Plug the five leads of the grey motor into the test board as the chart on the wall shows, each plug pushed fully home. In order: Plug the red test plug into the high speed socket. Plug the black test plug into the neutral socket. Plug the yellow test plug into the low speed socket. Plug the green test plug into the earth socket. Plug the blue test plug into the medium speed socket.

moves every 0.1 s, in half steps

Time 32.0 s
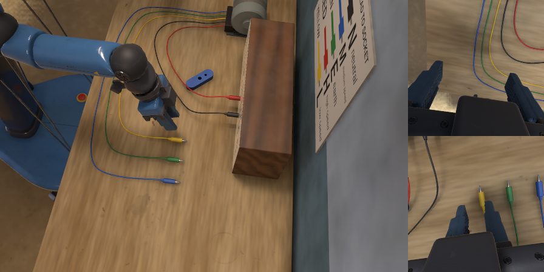C561 R485723375537593495487500401027e390678404 L478711492500600500488500401094e405678512

R460536486
R483522494
hold
R500500500
hold
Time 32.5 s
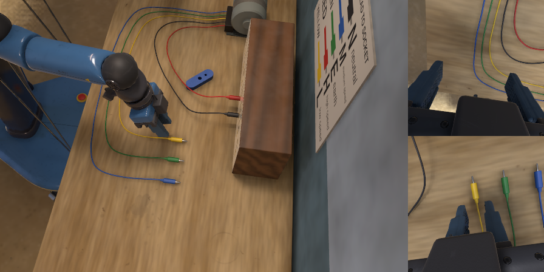C561 R482727373537593495487500401027e385679405 L478712492500600500488500401094e405678512

hold
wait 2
R500498500
hold
hold
R510516499
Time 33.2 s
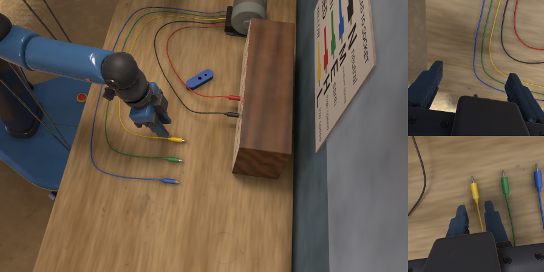C561 R482727373537593495486500401027e385679405 L478712492500600500488500401094e405678512

R520534498
R524544498502498500500
R524546498
R518540498
R510526499
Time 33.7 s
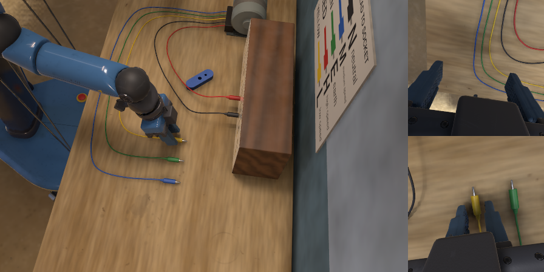C561 R488738373537593496487501401027e391678403 L478712492500600500488500401094e405678512

R502512500
R500502502
hold
R500500500500500500473
hold
hold
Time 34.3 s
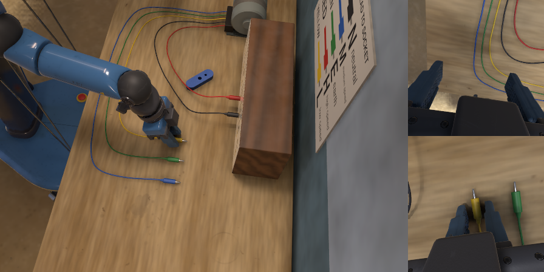C561 R488740373537593496487501401027e392678403 L478712492500600500488500401094e405678512

hold
hold
hold
hold
hold
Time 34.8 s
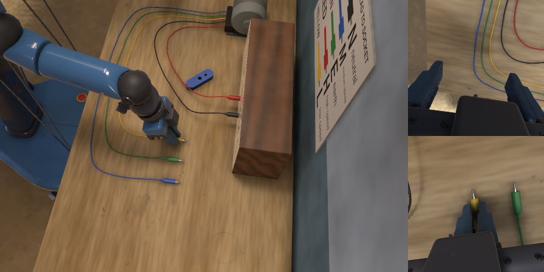C561 R488740373537593496487501401011e392678403 L478711492500600500488500401094e405678512

R503472510
R508446523
R517442547
R525448568
R530458581
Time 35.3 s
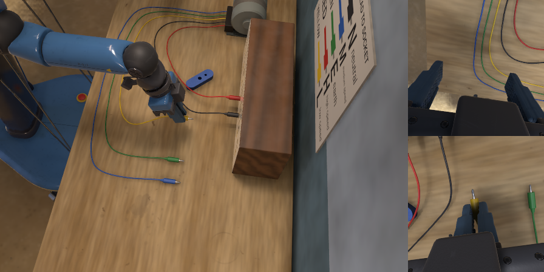C561 R492727385537593495487500401011e392677405 L478711492500600500488500401094e405678512

R535470585500500500500
R539480587
R539488588500500500500
R541492588
R545500586
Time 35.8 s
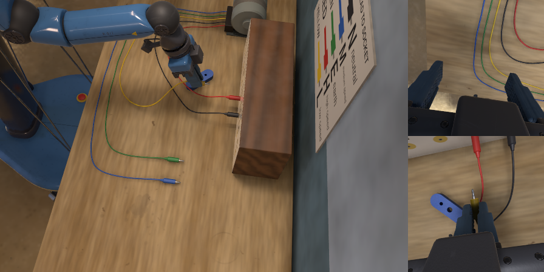C561 R504723409537593495487500401011e401675411 L478711492500600500488500401094e405678512

R550506581
R554512577
R561520566
R567524549
R559518526
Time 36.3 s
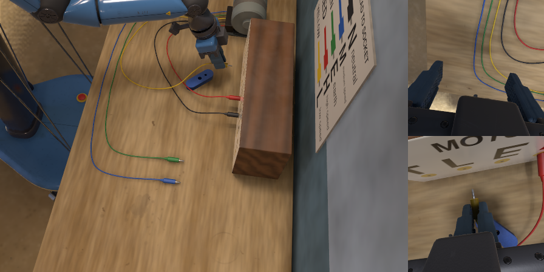C561 R520728427537593495487500401011e418666418 L478712492500600500488500401094e405678512

R543510506
R524504496
hold
R498498498
hold
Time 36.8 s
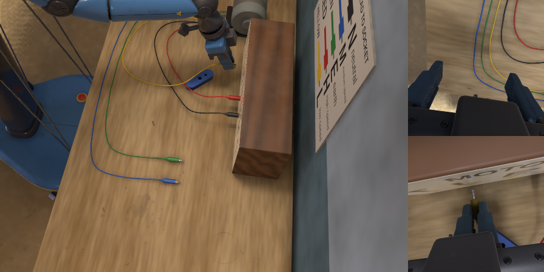C561 R525729427537593495487500401011e425661419 L478711492500600500488500401094e405678512

hold
hold
R504500500
R508500499
R510498499
R512498499
